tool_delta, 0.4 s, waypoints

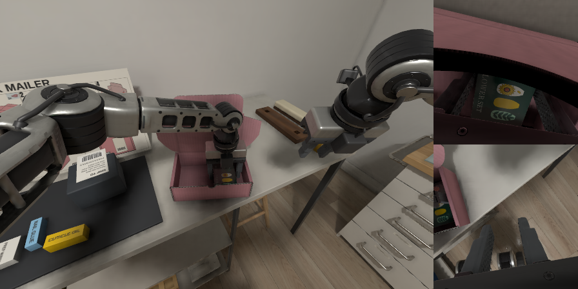R 213 255 281, 0 94 35, 100 0 1, 32. L 25 423 360, 0 100 0, 100 0 7, 76. Base. Head 0 40. Camera 1226, 0 64 77, 100 0 0

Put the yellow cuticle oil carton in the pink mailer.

R500500500 L488472409500499472474 B500500500
